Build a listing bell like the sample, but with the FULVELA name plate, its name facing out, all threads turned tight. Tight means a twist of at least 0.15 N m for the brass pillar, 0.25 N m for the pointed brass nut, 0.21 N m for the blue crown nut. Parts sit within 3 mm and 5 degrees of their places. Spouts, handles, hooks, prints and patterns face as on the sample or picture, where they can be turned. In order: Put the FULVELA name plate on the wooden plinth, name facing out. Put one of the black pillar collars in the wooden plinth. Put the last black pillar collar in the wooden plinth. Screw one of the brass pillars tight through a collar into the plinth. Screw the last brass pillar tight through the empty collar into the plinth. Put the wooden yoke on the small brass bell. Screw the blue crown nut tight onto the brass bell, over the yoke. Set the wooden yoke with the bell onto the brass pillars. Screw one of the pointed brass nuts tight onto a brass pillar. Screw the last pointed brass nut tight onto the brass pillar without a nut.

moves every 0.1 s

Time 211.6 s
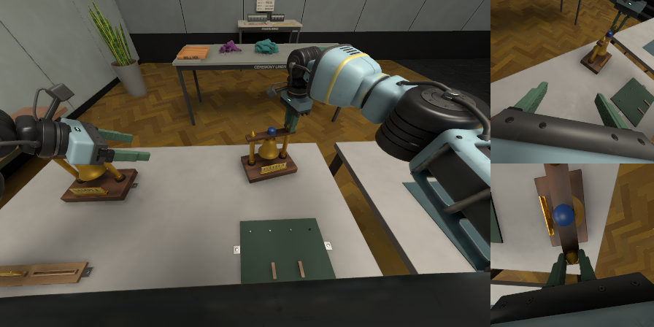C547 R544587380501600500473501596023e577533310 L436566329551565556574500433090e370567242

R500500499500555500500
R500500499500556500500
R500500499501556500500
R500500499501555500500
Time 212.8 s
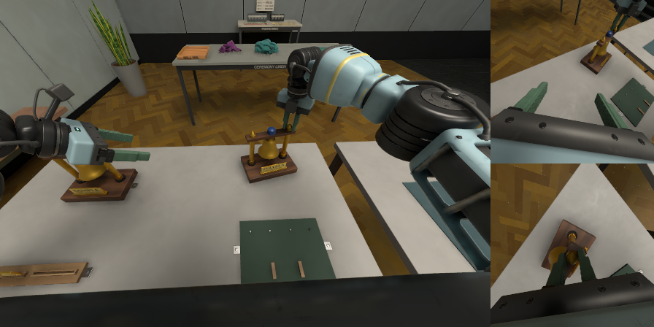C547 R544587380501600499580499440023e576533310 L436566329551565556574500433090e370567242

R499500499500555500500
R499500499500555500500
R499500499500555500500
R499500499500555500500
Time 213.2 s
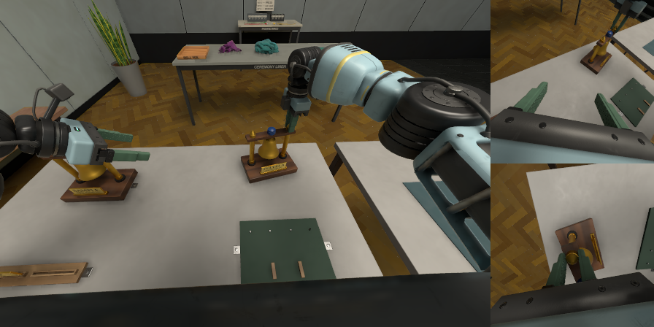C547 R544587380501600499509499400023e577531310 L436566329551565556574500433090e370567242

R499500499500555499500
R499500499500552499500
R499500499501542500510
R499500499501505500509
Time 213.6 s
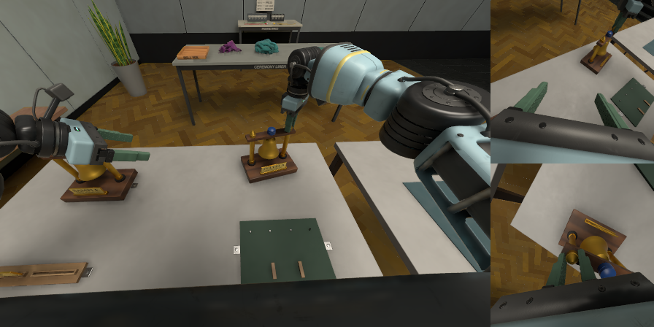C547 R544587380501600499439500421026e577531310 L436566329551565556574500433090e370567242

R499500500500467500500
R500500500499448500500
R500500500500445500500
R500500500500445500500
